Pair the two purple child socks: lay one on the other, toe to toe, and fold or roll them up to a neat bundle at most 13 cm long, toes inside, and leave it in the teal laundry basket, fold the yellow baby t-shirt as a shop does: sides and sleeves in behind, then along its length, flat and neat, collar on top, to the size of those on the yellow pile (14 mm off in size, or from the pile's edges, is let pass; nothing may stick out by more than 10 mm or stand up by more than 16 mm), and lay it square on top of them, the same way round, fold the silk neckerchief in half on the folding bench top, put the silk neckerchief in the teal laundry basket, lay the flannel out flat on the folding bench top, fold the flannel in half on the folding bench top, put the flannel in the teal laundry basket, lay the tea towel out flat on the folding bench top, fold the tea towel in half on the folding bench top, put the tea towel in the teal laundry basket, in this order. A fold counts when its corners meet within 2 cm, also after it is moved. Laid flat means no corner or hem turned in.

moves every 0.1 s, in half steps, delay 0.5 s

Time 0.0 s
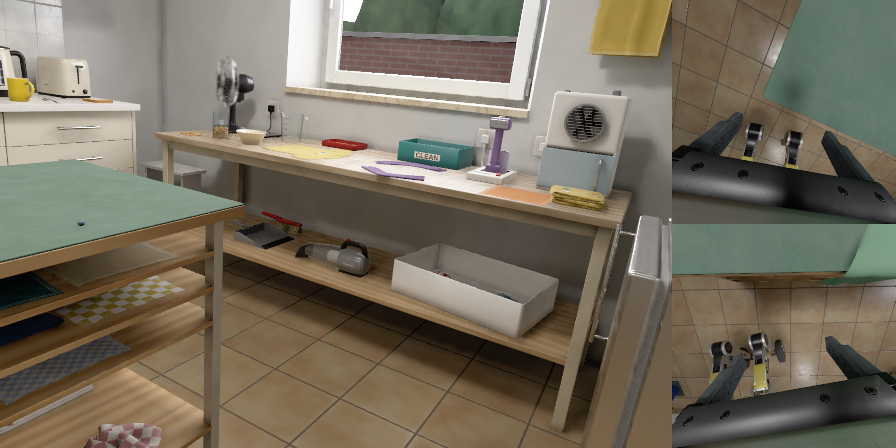C516 R340560302500600500535500594110e409497323 L277567240500600500535500594110e283525169

hold
R500496500 L500498500
R500488500e500488500 L500488500e500488500
R500478500e500476500 L500476500e500476500
R500468500e500466500 L500466500e500466500
R500460500e500462500 L500460500e500460500
R500450500e502456499 L500450500e501454502
R500450500e502456499 L500450500e501454502
R500456500e500458500 L500456500e500458500
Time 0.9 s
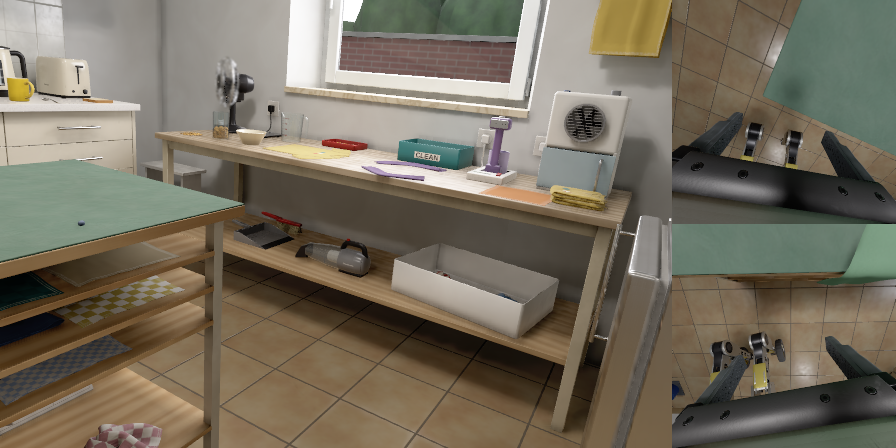C516 R340557302500600500535500594110e409494323 L277564240500600500535500594110e283522169

R500458500e500458500 L500458500e500458500
R500460500e500458500 L500460500e500460500
R500460500e500458500 L500460500e500460500
R500458500e500458500 L500460500e500460500
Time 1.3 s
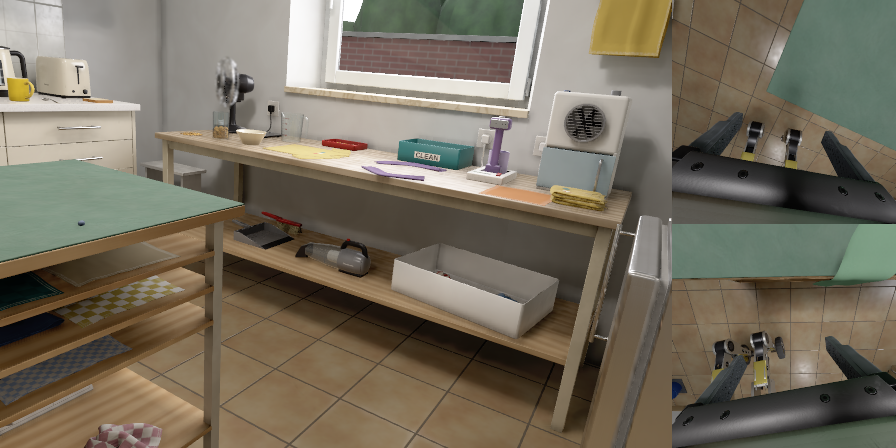C516 R340547302500600500535500594110e409485323 L277554240500600500535500594110e283513170

R500460500e500460500 L500460500e500458500
R500464500e500462500 L500462500e500462500
R500462500e500462500 L500462500e500462500
R500462500e500462500 L500462500e500462500
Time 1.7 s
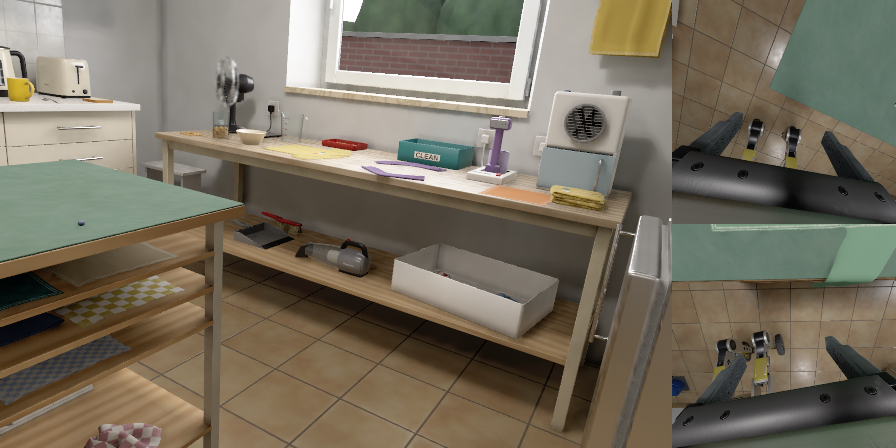C516 R340538302500600500535500594110e409476323 L277545240500600500535500594110e283504170

R500460500e500462500 L500462500e500462500
R500462500e500462500 L500462500e500462500
R500462500e500462500 L500462500e500462500
R500464500e500462500 L500464500e500462500
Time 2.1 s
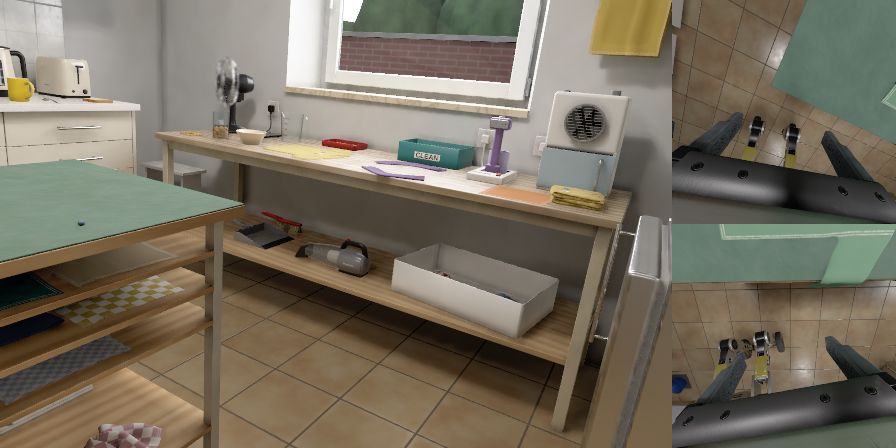C516 R340530302500600500535500594110e409468323 L277536240500600500535500594110e283496170

R500464500e500462500 L500464500e500462500
R500464500e500462500 L500464500e500462500
R500464500e500462500 L500462500e500462500
R500468500e498464501 L500466500e500466500
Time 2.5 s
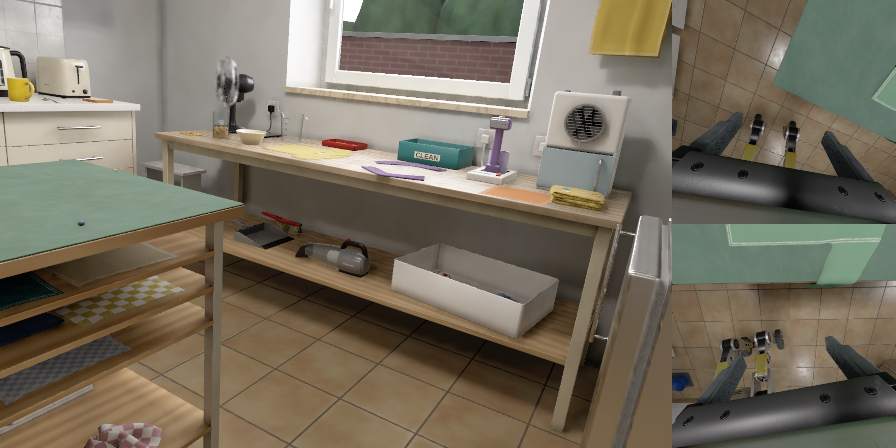C516 R340521302500600500535500594110e409459323 L277528240500600500535500594110e283487170

R500476500e498468504 L500476500e499470498
R500488500e500482503 L500490500
hold
L500500500
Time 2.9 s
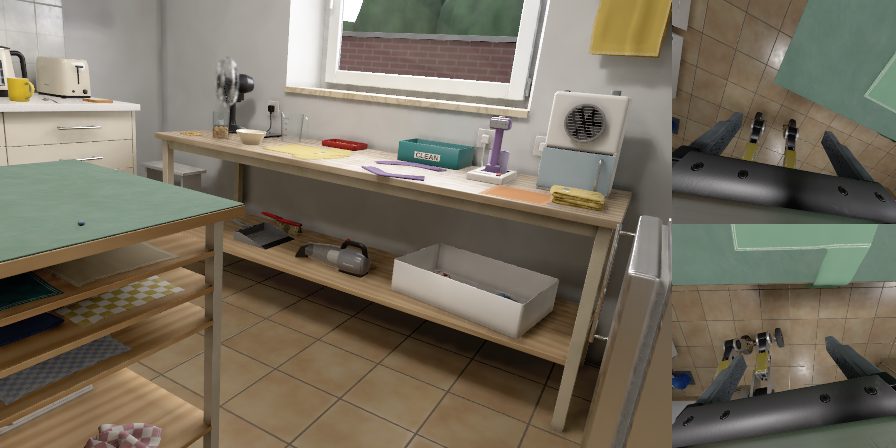C516 R340512302500600500535500594110e409451323 L277519240500600500535500594110e283479170

hold
hold
hold
hold
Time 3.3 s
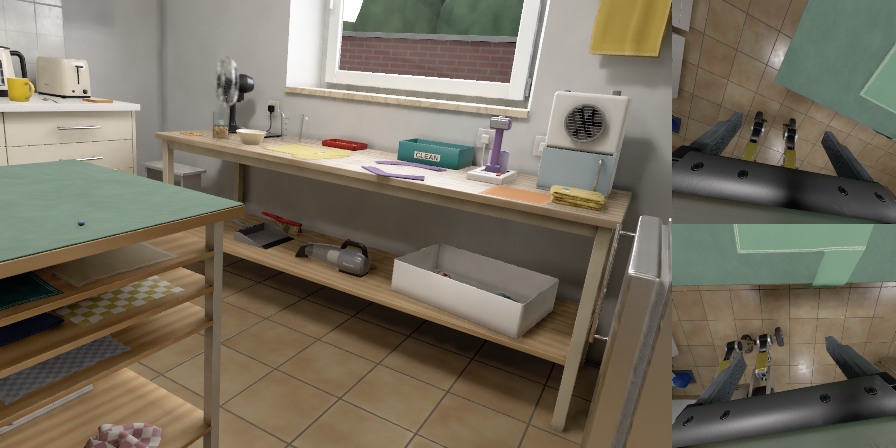C516 R341510302500600500535500594110e409447323 L277517240500600500535500594110e283475169

L503500503502500499500
L508502509505500496500
L513506515508498494500e500498500
L518508521509498492500e500498497
L522506526512498490500e500502500
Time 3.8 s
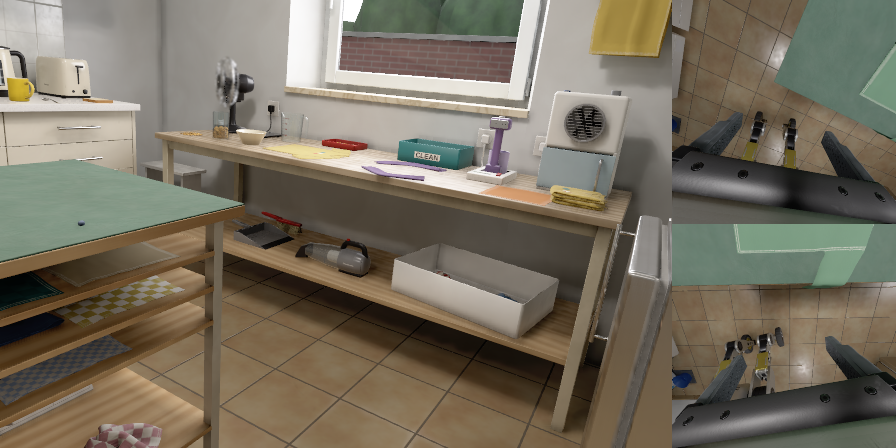C516 R340510302500600500535500594110e409447323 L277517240500600500535500594110e283475169

L529508531517496486500e499506498
L534508537519494482500e499506496
L539506540520492480500e499506496
L546504545522490476500e500504500
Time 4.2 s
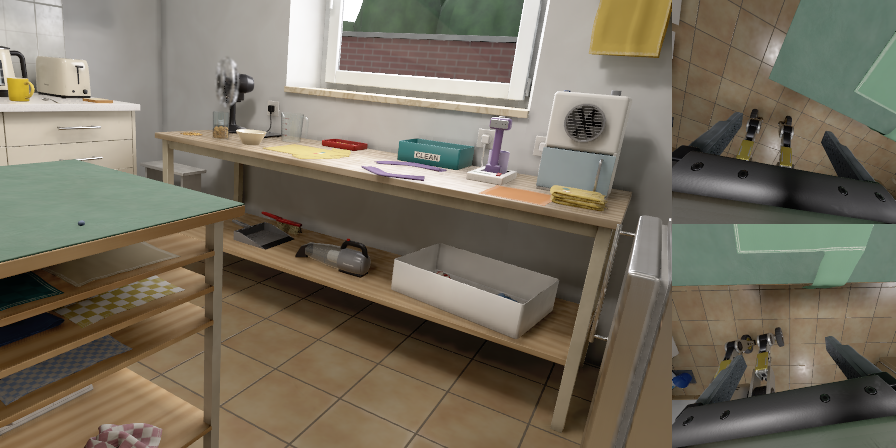C516 R340510302500600500535500594110e409447323 L280518244505600506534493594110e283475169

L551498548525488471500e499510496
L557488551526484465500e499510496
L561482550526480457500e498510491
L564472551525476450500e498512491
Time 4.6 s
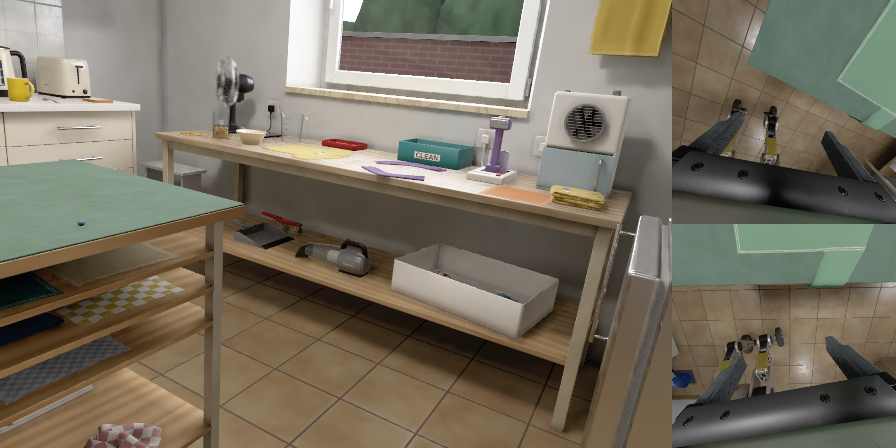C516 R340510302500600500535500594110e409446323 L287519251516597519528478593110e283476169

L561458550523472444500e498514488
Re502498499 L556446544519468436500e497514487
L547436536516466432500e494516481
L535430528512466427500e496516480
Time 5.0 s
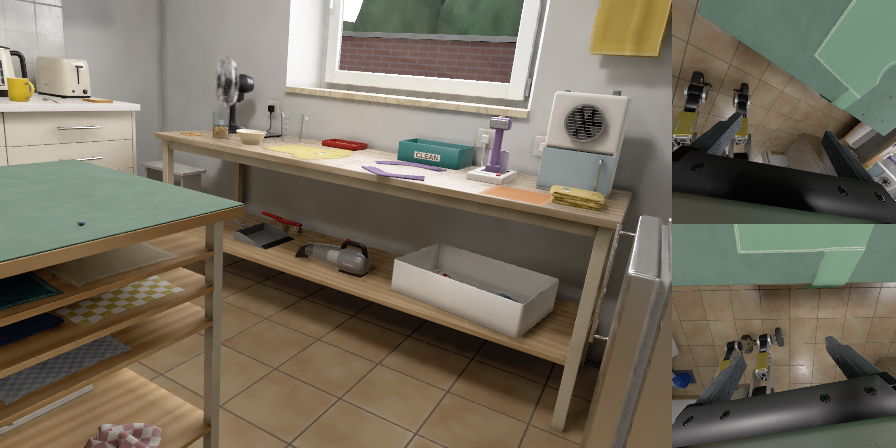C516 R340510302500600500535500594110e409447323 L299518262536585538509456589110e283478169

L522422523506468424500e498516479
L509420516502468419500e497518481
L495420512498468418500e498518473
L480424507496470415500e498516473
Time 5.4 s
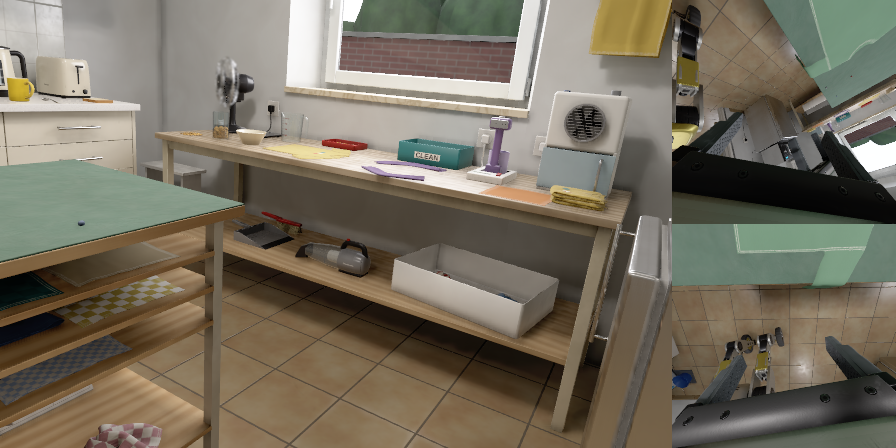C516 R340510302500600500535500594110e409446323 L311507271557556560466450579110e282481166

L467428504493472411500e499518474
L453438503489472410500e501522473
L442448499485472408500e501520470
L435466495484474406500e501516470
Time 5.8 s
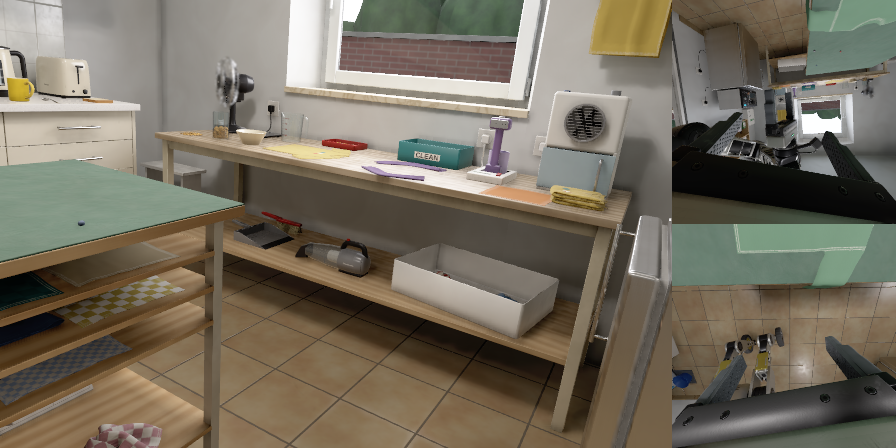C516 R340510302500600500535500594110e409446323 L313490275562518576426482565110e282484161

L430482494482476405500e502520472
R500498500 L427498494479478405500e504520473
L426516490475480403500e504516473
L427536488471478404500e504512471
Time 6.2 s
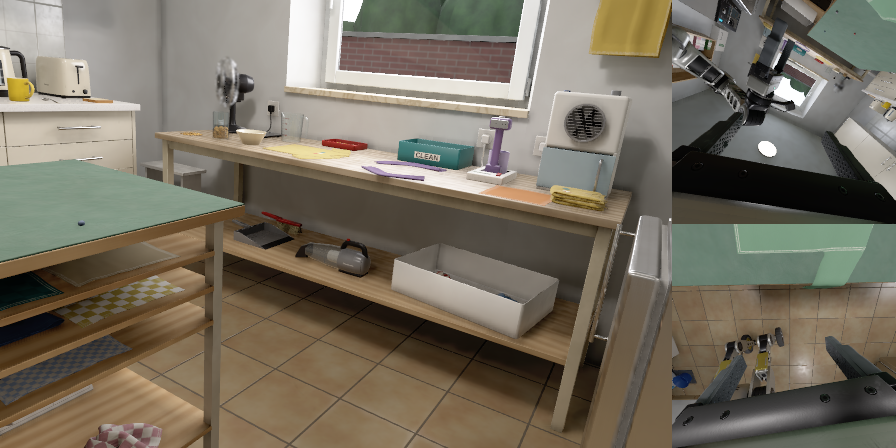C516 R340510302500600500535500594110e409446323 L302475276542486590424548543110e282488155

L430556486467476405500
L435576479458474407500
L443590473452472415500e503500476
L455592465449472431500
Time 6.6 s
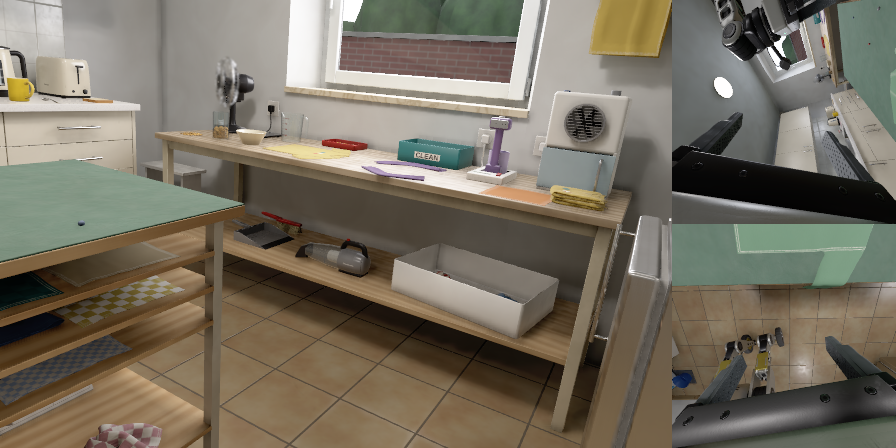C516 R340510302500600500535500594110e409446323 L286477274514482597472594521110e282491149

L466590460448474445500e501492486
L471582451448474457500e499486490
L476574444449476465500e499484493
L482564439451478470500e499484496
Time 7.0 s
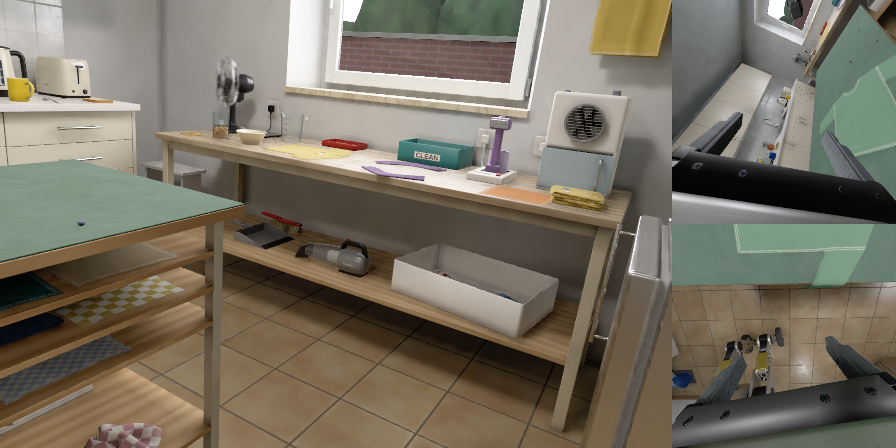C516 R340510302500600500535500594110e409446323 L274491270492508599529595494110e283492143

L488556434452480475500e500488494
L493550430452480478500e499486498
L496540427455482481500e498484501
L502534425458484481500e500486494
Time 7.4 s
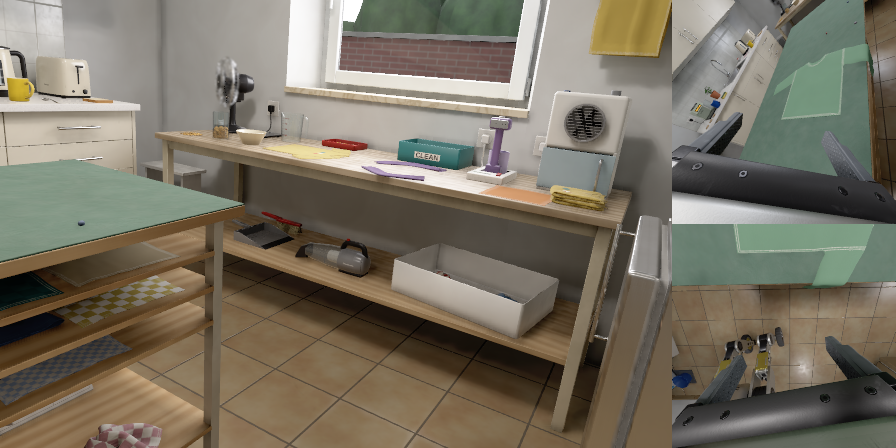C516 R340510302500600500535500594110e409447323 L268509260484549586563572471110e283490141

L506522427460484481500e500484497
L507518428460486484500e500486497
Re501506502 L510514431464488486500e500490500
L511508436467488486500e500492497
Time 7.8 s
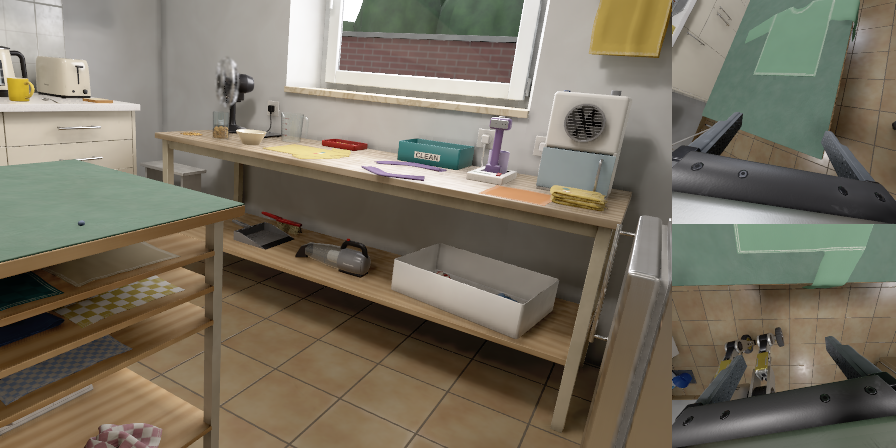C516 R340510302500600500535500594110e409447323 L266520245484577561579547460110e283487140

L511504438468490487500e498490501
L510498444471492491500e500486500
L510496450475492492500e500492500
L509492455478492493500e500494500
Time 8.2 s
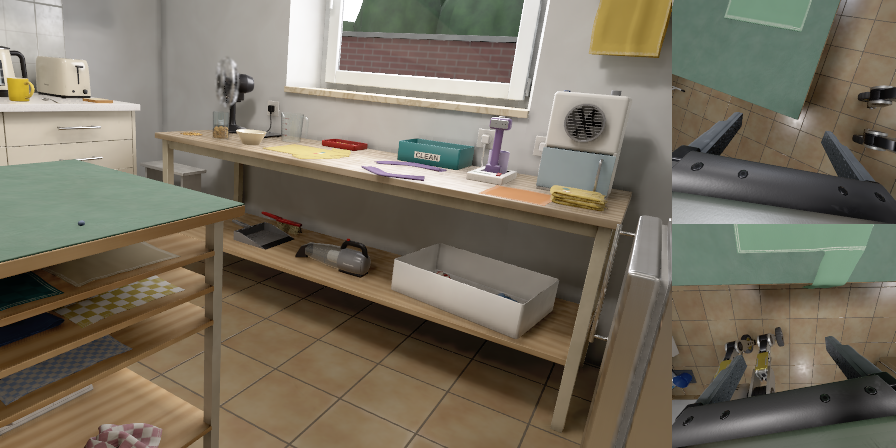C516 R341510302500600500535500594110e409446323 L268524227491594533588523459110e283484139

L509496461481494493500
L508496469485496495500
L506496476489496496500
L503496482490498498500
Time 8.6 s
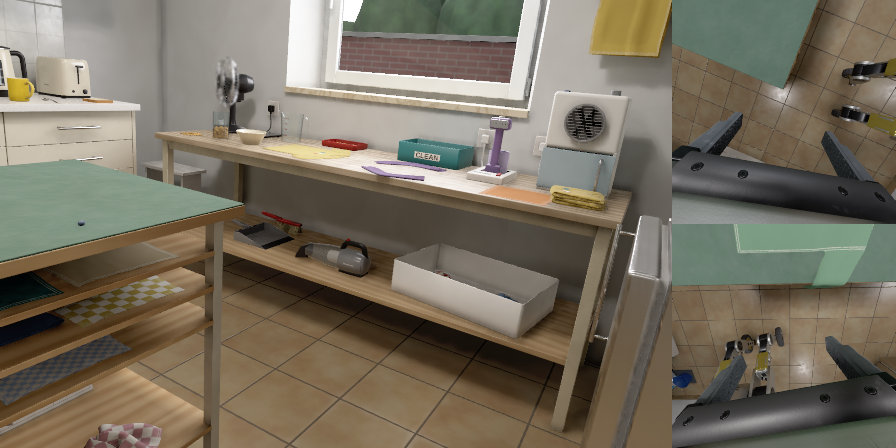C516 R340510302500600500535500594110e409447323 L270524217495599515592510462110e283482138

L502496487493500498500
hold
L502500499
hold
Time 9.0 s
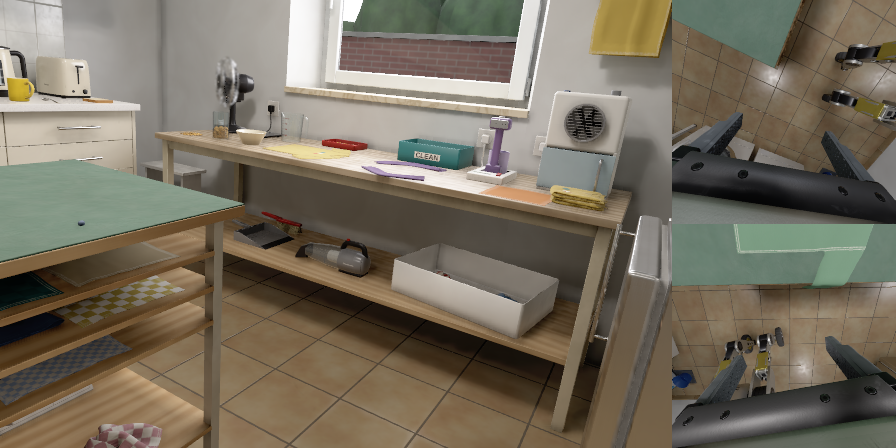C516 R340510302500600500535500594110e409447323 L272523210499600503593502465110e283481138

hold
hold
hold
R500500503
R502500509498500501500
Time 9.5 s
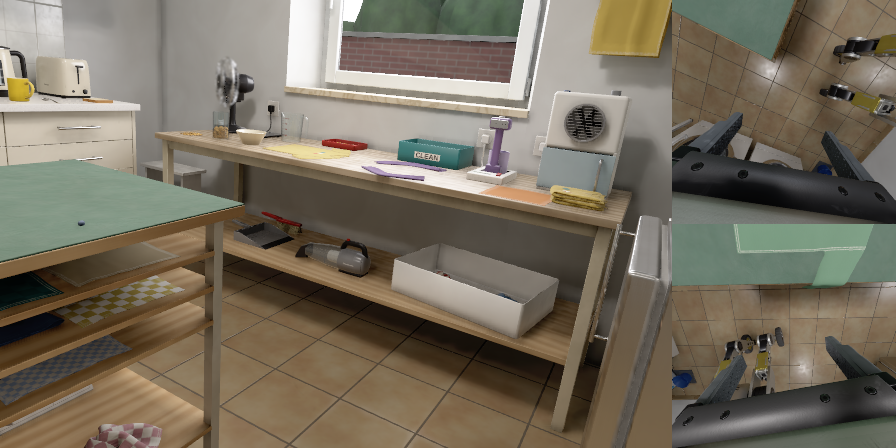C516 R340510302500600500535500594110e409447323 L272522208500600500593500465110e283480138

R502500514495500504500
R503502519494500505500e522524507
R504504523492500506500e524528506
R502506524492500509500e526540509
R502510524492498509500e526548512
R502514524489494509500e523554512
R497520521487490509500
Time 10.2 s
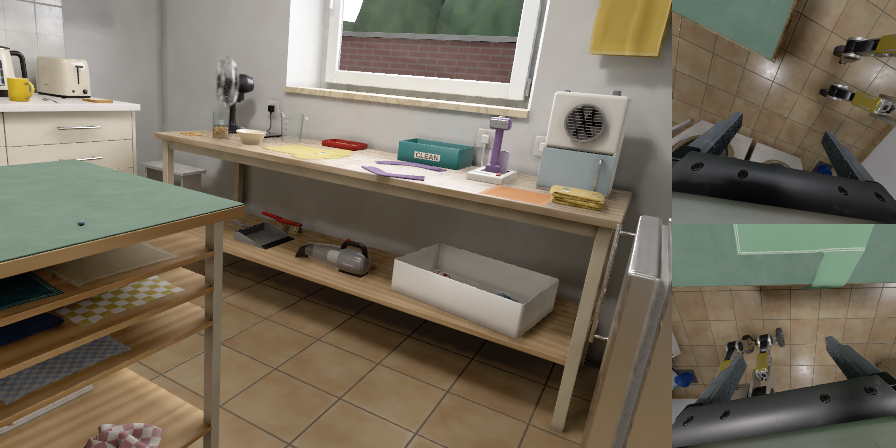C516 R341510304498600498535503594110e412450324 L272522208500600500593500465110e283480138

R492524515485488510500
R487530509486484512500e503574513
R480532501486480512500e492582515
R471534491486474512500e478584511
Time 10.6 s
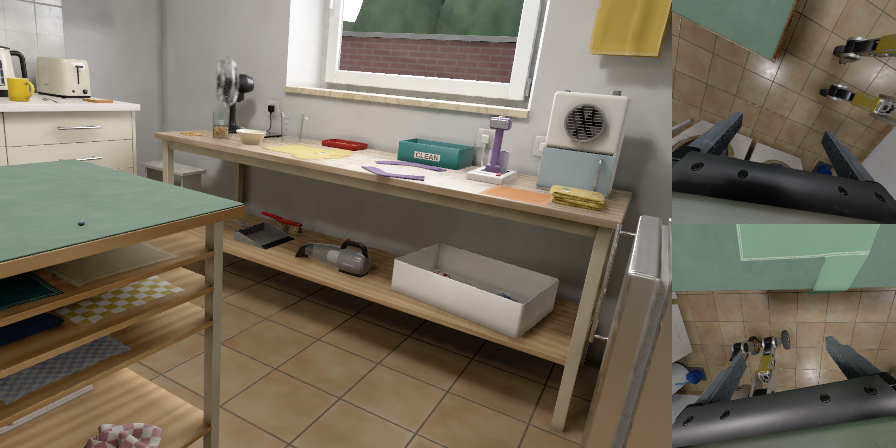C516 R341512310491599490532512594110e418460326 L272522208500600500593500465110e283480138

R462534480486468512500e462578514
R456534469489464512500e450574509
R445528457492458512500e433566507
R442526450496454511500e422556504
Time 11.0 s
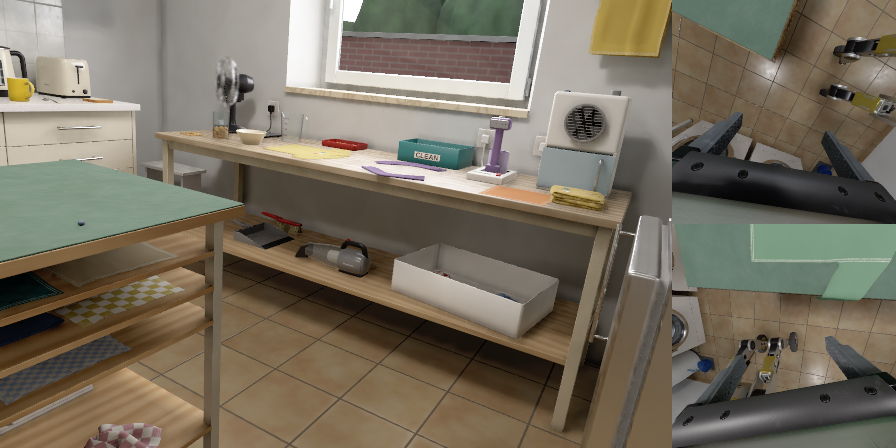C516 R338518312485596477519525595110e418476329 L272522208500600500593500465110e283480138

R439518447501452510500e415538502
R440512441503450510500e408526497
R441504440508448509500e404514492
R444500440511448509500e406502488
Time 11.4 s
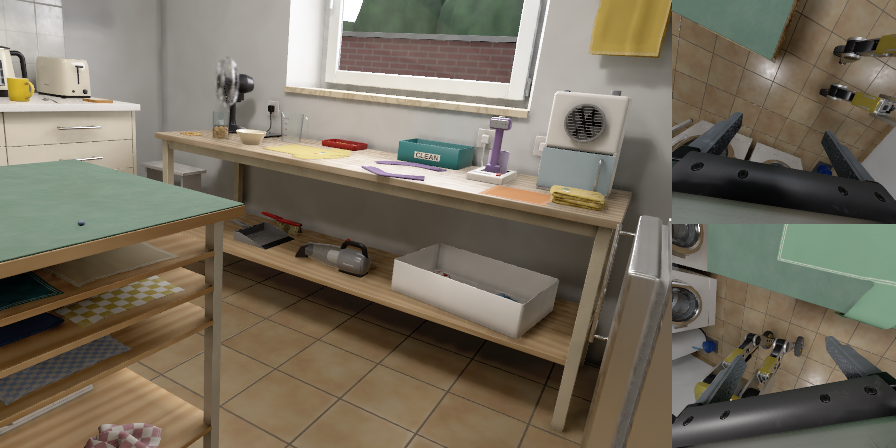C516 R331524307484593466495533594110e407492331 L272522208500600500593500465110e283480138

R448496442515450508500e409488485
R453494448519452507500e414478482
R457490452522454507500e419468479
R462488459522458507500e428466477
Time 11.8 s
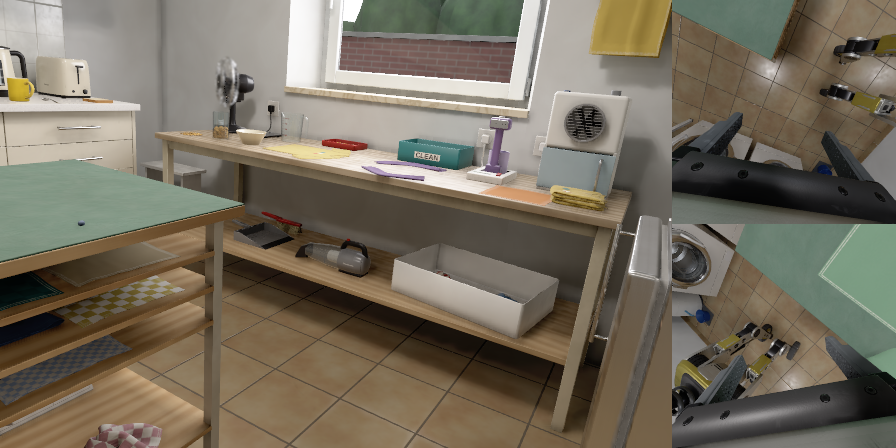C516 R317528295490592462459531586110e387499331 L272522208500600500593500465110e283480138

R467486468522462505500e438468476
R472486474522466505500e445462476
R476488478521472503500e454464476
R481488484518478503500e465468480
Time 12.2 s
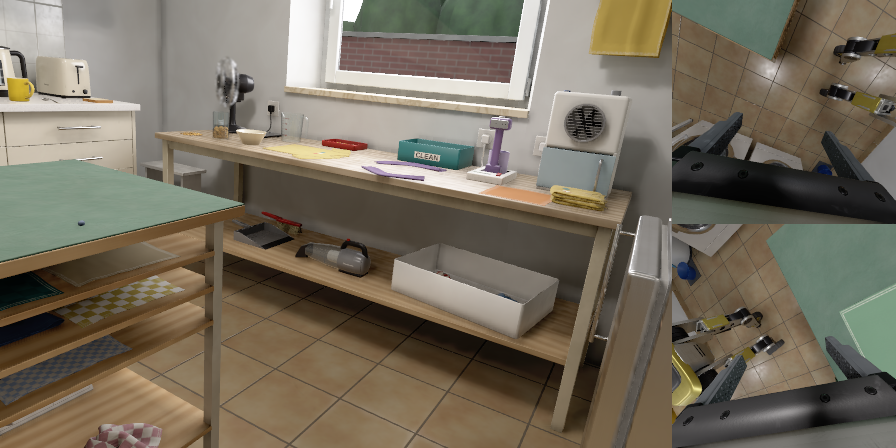C516 R306527283498596472428519567110e368494327 L272522208500600500593500465110e283480138

R485490489515482503500e473476484
R489492493513486502500e482482489
R493494495508492501500e485484492
hold
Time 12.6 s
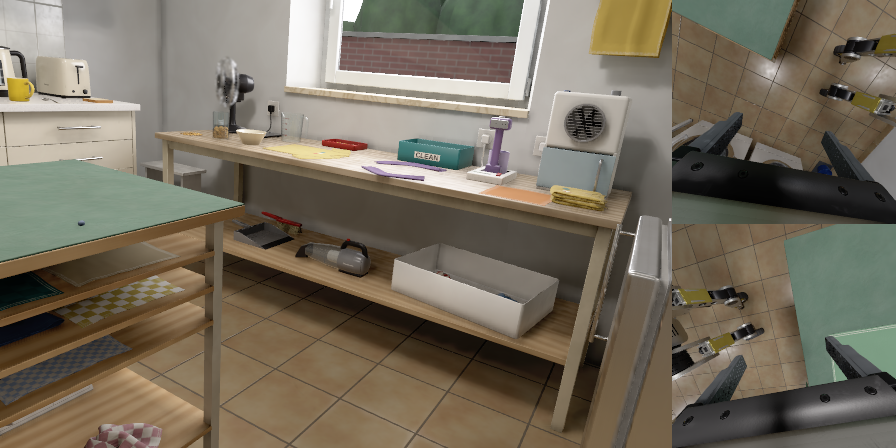C516 R300524276500599488412506547110e356487322 L272522208500600500593500465110e283480138

hold
hold
R500500500
B500500497
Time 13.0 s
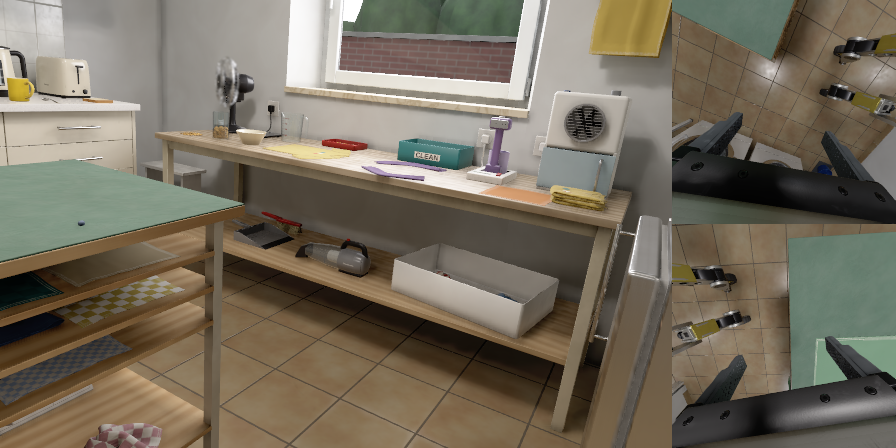C516 R296522274500600500406500535110e351482319 L272522208500600500593500465110e283480138

B500500491
B500500484
B500500478
R501500502 B500500472
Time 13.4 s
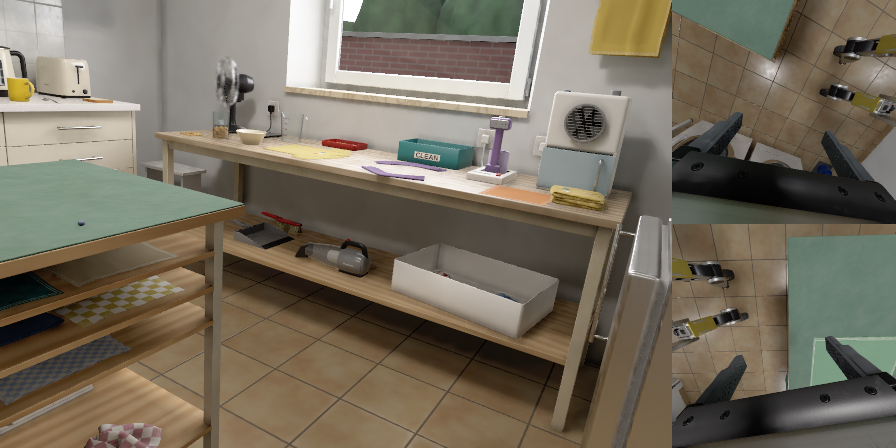C516 R296522274500600500406500535110e351482319 L272522208500600500593500465110e283480138

B500500466
L500500503 B500500460
B500500454
B500500448
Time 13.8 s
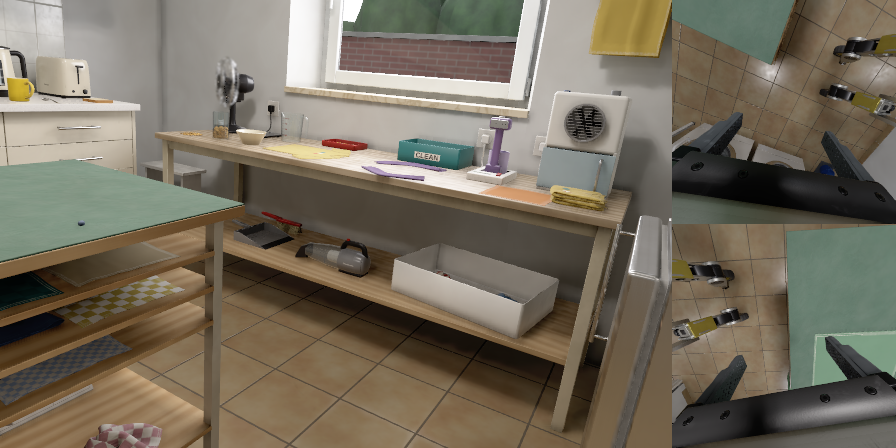C516 R300522278500600500408500540110e356482320 L272522214500600500591500460110e281480142

R501500502 B500500443
B500500439
B500500435
B500500431
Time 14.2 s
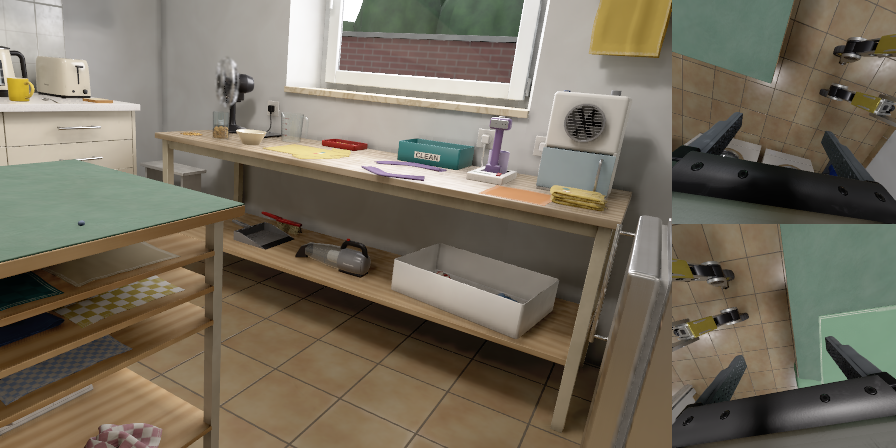C516 R309522287500600500413500550110e370482323 L274522227500600500587500450110e274480156

B500500427
B500500423
L501500502 B500500421
B500500419
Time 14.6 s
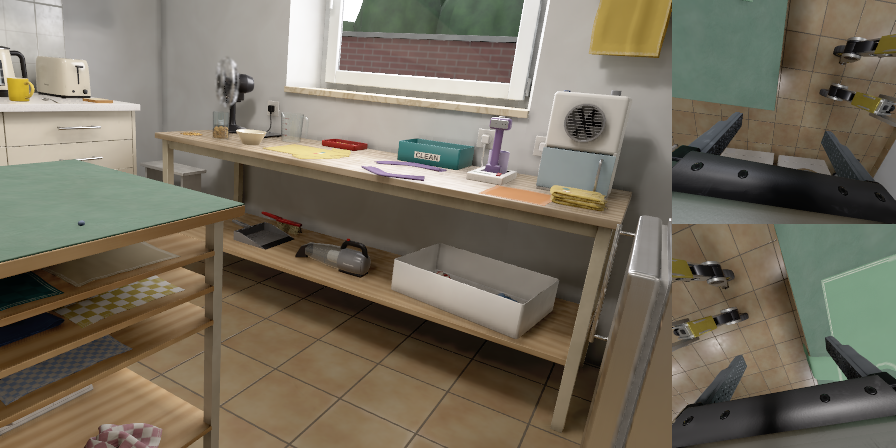C516 R326522300500600500424500565110e392482324 L281522247500600500576500435110e268480177

B500500417
B500500415
B500500415
B500500415
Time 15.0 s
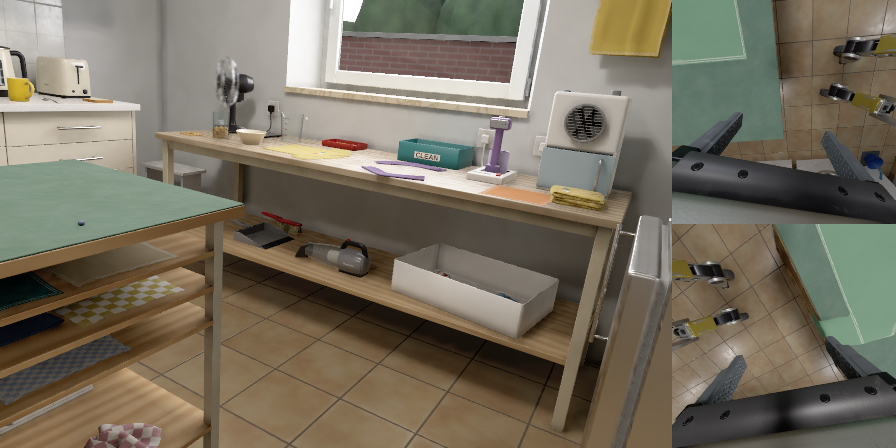C516 R350522312500600500441500580110e420482320 L294522270500600500559500420110e265480205

B500500415
B500500415
B500500416
B500500418
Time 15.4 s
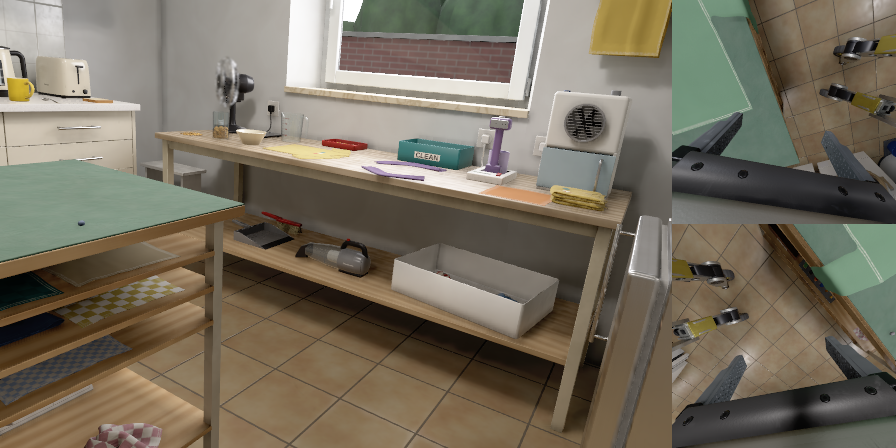C516 R379522317500600500463500593110e449482308 L314522291500600500537500407110e270480236

B500500421
B500500423
B500500426
B500500430
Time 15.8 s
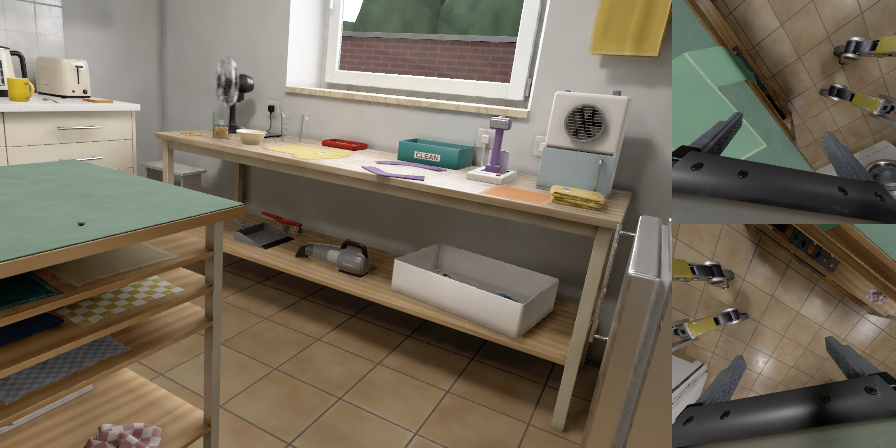C516 R408522316500600500487500599110e473482289 L339522307500600500512500401110e282480264

B500500434
B500500438
B500500442
L497500500 B500500447
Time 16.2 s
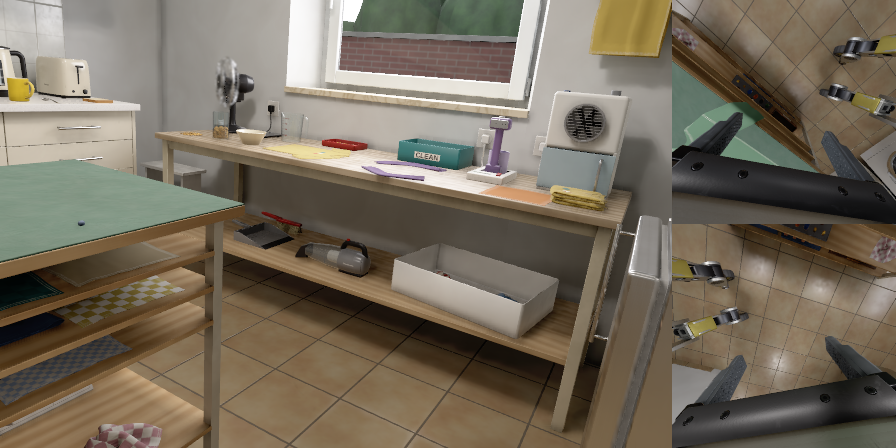C516 R434522308500600500511500599110e491482266 L364522316500600500489500401110e299480287

B500500453
B500500459
R498500501 B500500465
B500500470
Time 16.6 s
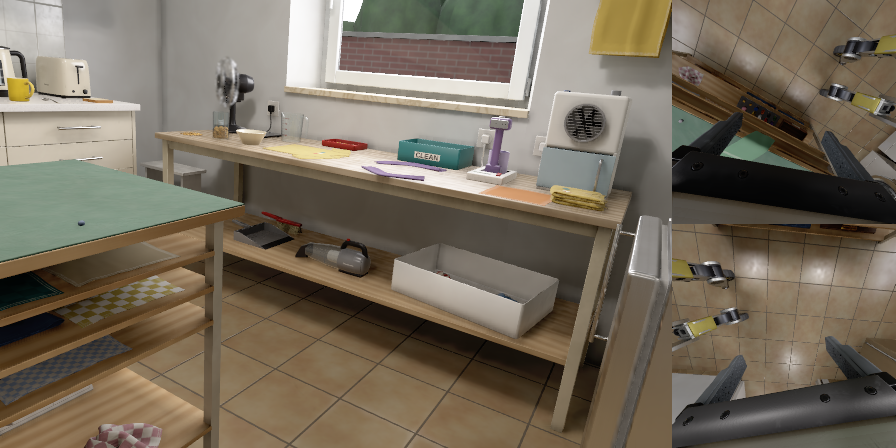C516 R453522297500600500529500596110e501482246 L386522318500600500470500404110e317480302

B500500476
B500500483
R498500501 L497500500 B500500490
hold
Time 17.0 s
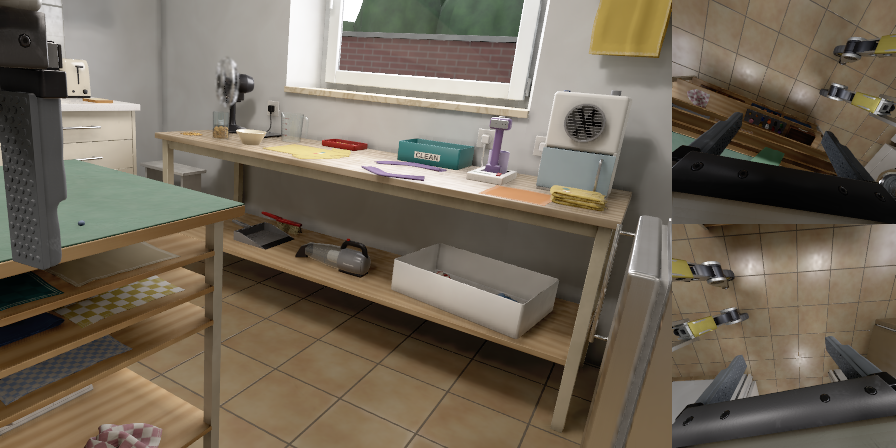C516 R465522288500600500541500591110e506482231 L401522317500600500458500409110e330480310

B502500499
B505500500
B508500500
B512500500
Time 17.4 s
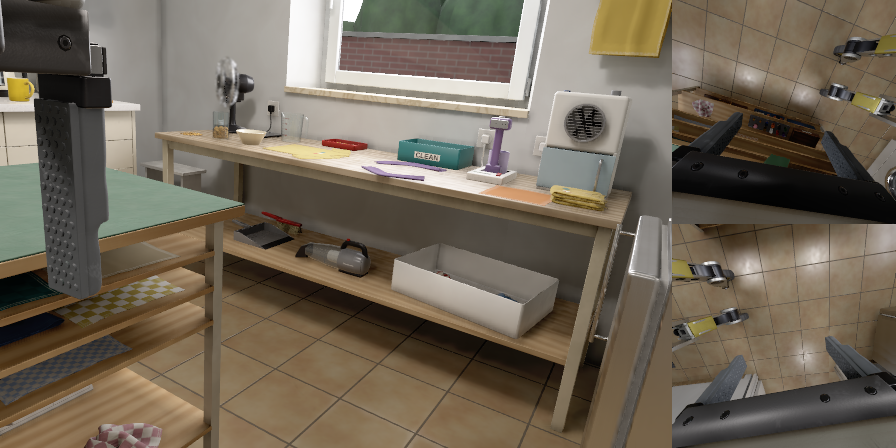C516 R469522284500600500546500589110e507482224 L407522316500600500453500411110e336480313

B516500500
L501500502 B519500500
B523500500
B526500500
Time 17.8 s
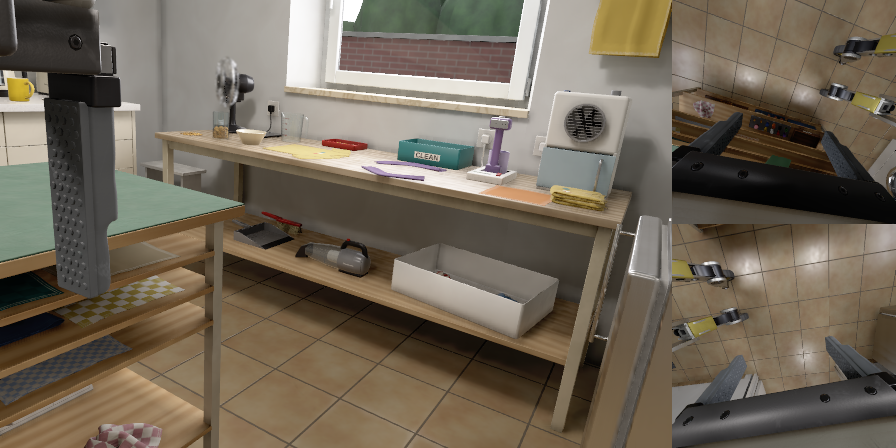C516 R470522285500600500547500589110e508482226 L408522318500600500453500412110e337480315

B529500500
B532500500
B536500500
B539500500
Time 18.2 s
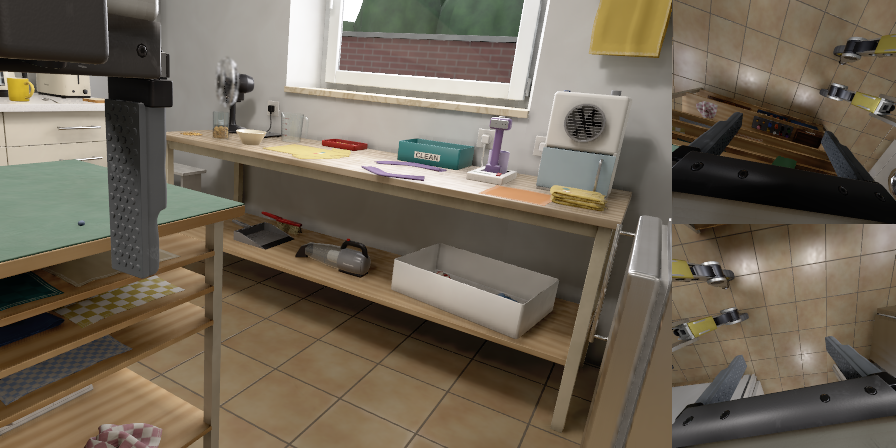C516 R474522292500600500547500589110e512482233 L411522325500600500453500412110e340480322

B542500500
B545500501
B548500501
B550500500
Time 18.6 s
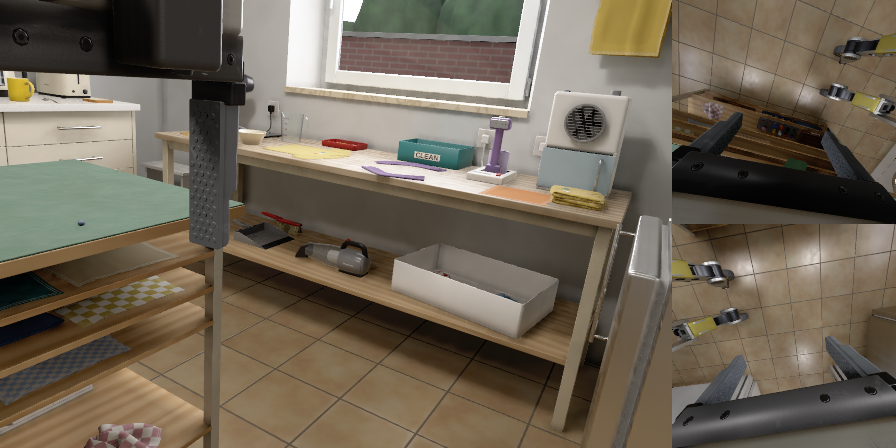C516 R480522305500600500547500589110e518482245 L418522337500600500453500412110e347480334

B553500500
B555500500
B558500500
B560500500
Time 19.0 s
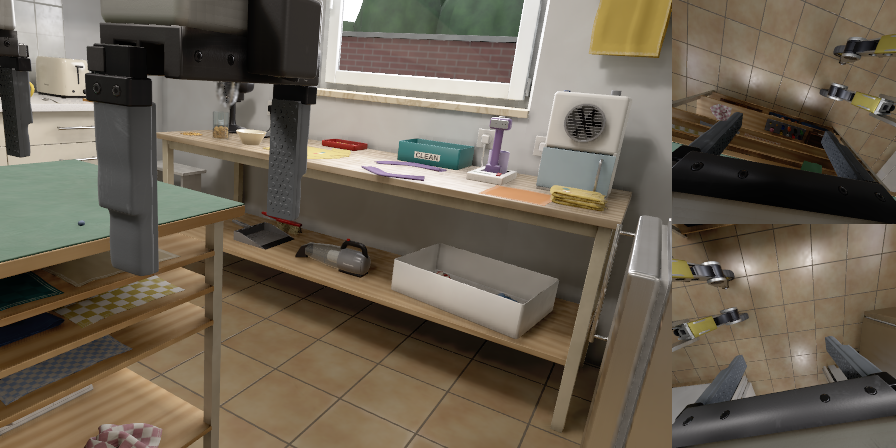C516 R490522324500600500546500589110e527482262 L428522357500600500454500411110e356480351

B562500500
B564500500
B567500500
B568500500
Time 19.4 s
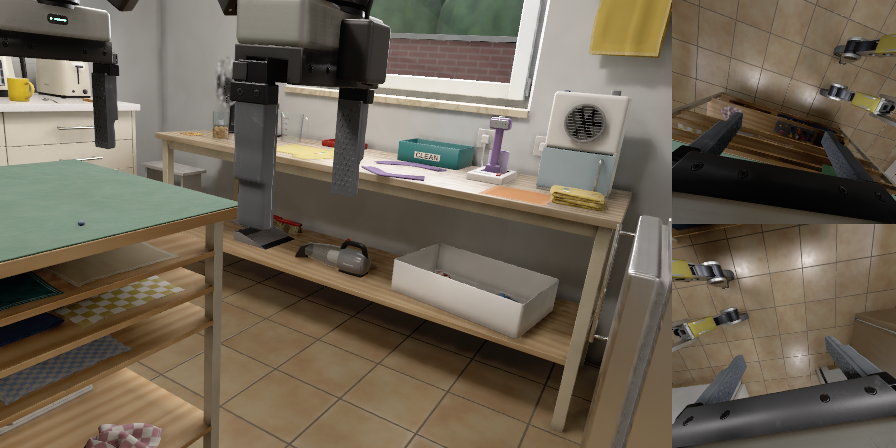C516 R500522343500600500546500589110e538482284 L438522375500600500453500411110e367480372

B570500500
B571500501
B572500501
B573500500
